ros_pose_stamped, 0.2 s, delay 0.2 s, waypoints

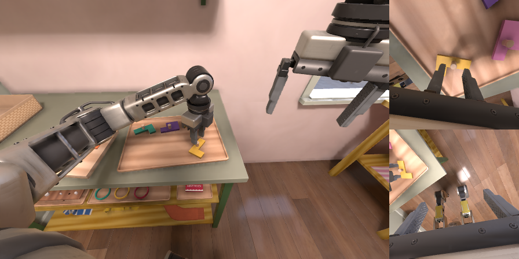R 391 -99 1094, 0 0 -100, 0 -100 0, 110. L 469 130 880, 0 0 -100, 95 -30 0, 34. Base. Camera 119 26 1251, 70 23 -68, 31 -95 0
right_pose: {position: {x: 0.3910, y: -0.0991, z: 1.0937}, orientation: {x: 1.000, y: 0.000, z: 0.000, w: 0.000}}
right_gripper: {position: 0.1100}
left_pose: {position: {x: 0.4694, y: 0.1300, z: 0.8799}, orientation: {x: -0.806, y: -0.592, z: -0.001, w: 0.001}}
left_gripper: {position: 0.0339}
base: {forward: 0.0000, left: 0.0000, turn_left: 0.000}

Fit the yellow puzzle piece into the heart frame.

right_pose: {position: {x: 0.3913, y: -0.0990, z: 1.0930}, orientation: {x: 1.000, y: -0.001, z: 0.000, w: 0.000}}
left_pose: {position: {x: 0.4688, y: 0.1314, z: 0.8729}, orientation: {x: -0.803, y: -0.595, z: -0.002, w: 0.001}}
base: {forward: -0.0003, left: 0.0000, turn_left: 0.000}
